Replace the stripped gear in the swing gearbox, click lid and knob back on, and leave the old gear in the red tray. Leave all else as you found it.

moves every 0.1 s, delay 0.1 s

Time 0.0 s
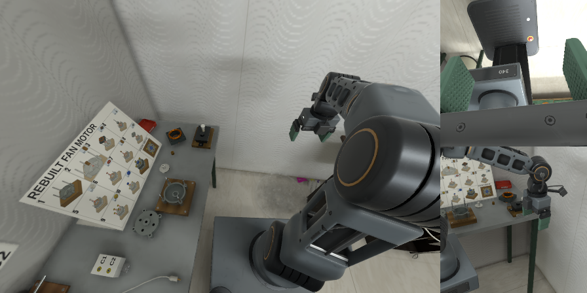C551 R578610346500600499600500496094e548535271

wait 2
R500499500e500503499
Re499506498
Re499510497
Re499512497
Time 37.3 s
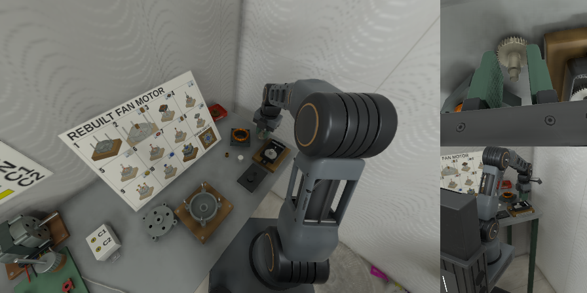C551 R548631370500600500574500433027e545542295

hold
hold
hold
R500500500500500500495
R500500500500500500495
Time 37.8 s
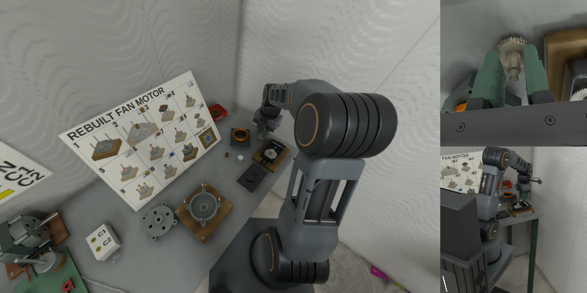C551 R548631370500600500574500433020e545542295

R500500500500500500495
R500500500500500500495
R500500500500500500495
R500500500500500500496
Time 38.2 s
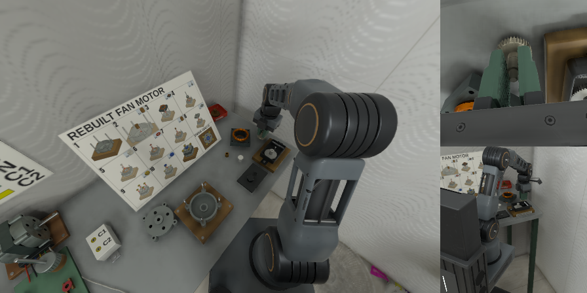C551 R548631370500600500574500433012e545542295

hold
hold
R500500500500500500497
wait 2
R501488498
R502475495
R506468485
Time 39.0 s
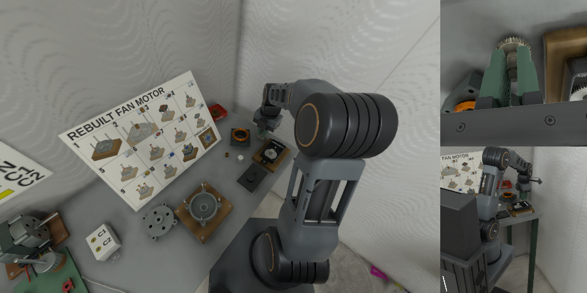C551 R548629370500600500574500433011e545542293

R511469474
R515477463
R516488460
R513499467
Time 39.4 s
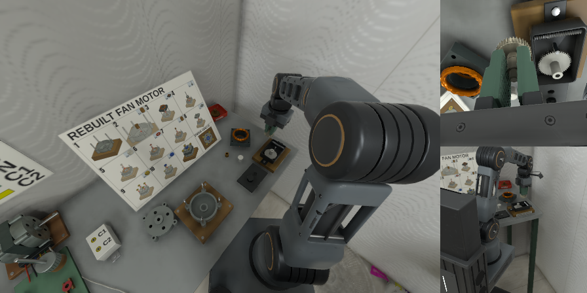C551 R552617360500600500574500433011e545537280

R509505476
R505506487
hold
hold
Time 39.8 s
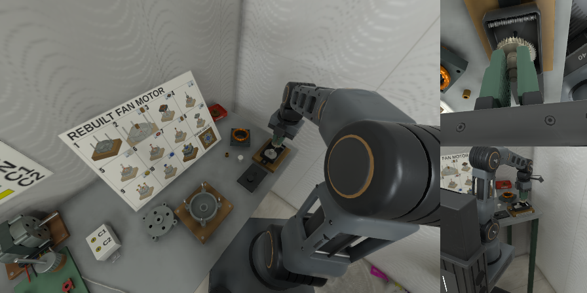C551 R556617349500600500574500433011e545535271

hold
R501504500
R501508500
R500510500
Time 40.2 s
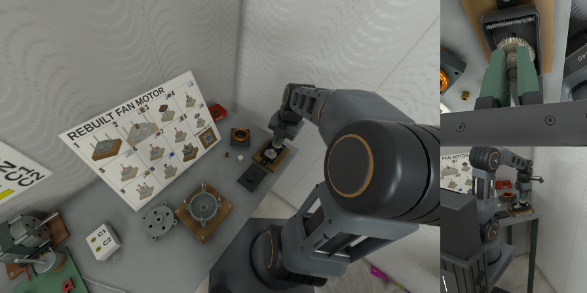C551 R556618349500600500574500433011e545535271

R500511500
R500512500
R500512500
R500507500
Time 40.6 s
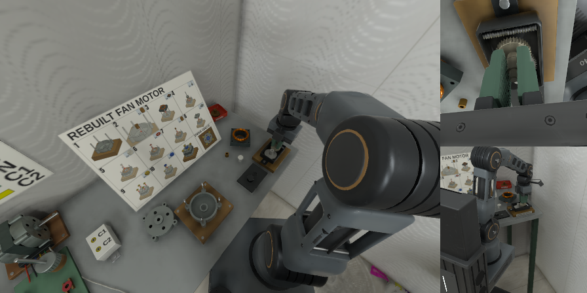C551 R556623349500600500574500433011e545535273

hold
R500500500
hold
R500500500500500500517
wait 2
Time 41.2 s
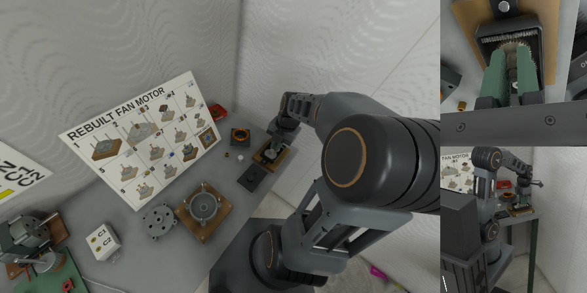C551 R556625349500600500574500433011e545535274

hold
hold
hold
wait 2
R497491496500500500510
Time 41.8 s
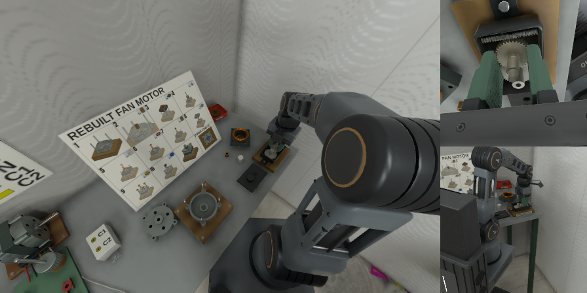C551 R556625349500600500574500433028e545535274

R491483490
R480485477
R471495467
R466502461
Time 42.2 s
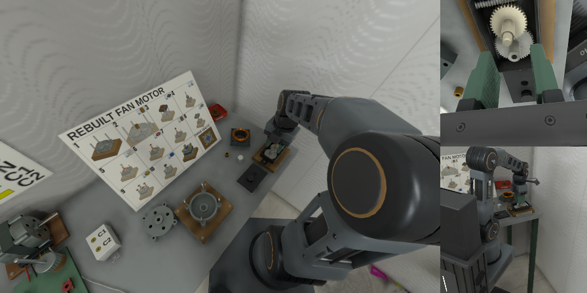C551 R550619342500600500574500433037e544534267

R465506461
R465510461
R468514463
R475520472
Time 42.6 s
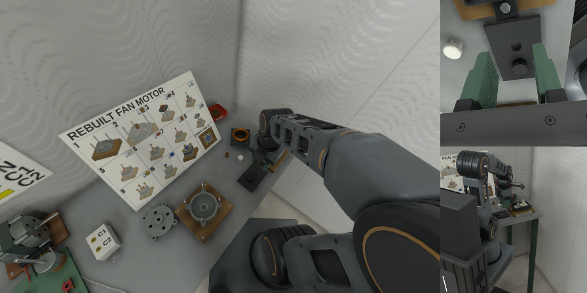C551 R535622326501600500574500433038e544535251

R484523482
R492515491
hold
hold
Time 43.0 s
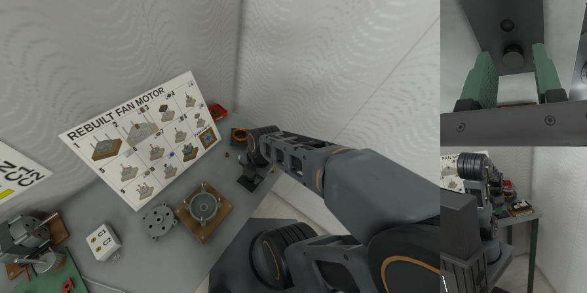C551 R529629319500600500574500433038e546535248

R500500500
R500501500
R501505503
R503510505
R502512504
